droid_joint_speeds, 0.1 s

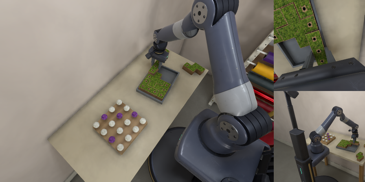R joints 26 57 76 1 47 56, 525 -223 63, 1 1 -100, 99 12 1, 38. Torso joints 540. Base. Camera 228 332 770, 33 -40 -86, -78 -63 -1

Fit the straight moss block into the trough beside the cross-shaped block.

[-0.01, 0.04, 0.00, 0.00, -0.05, 0.00, 0.75, -0.001, 0.000, 0.000, 0.00]
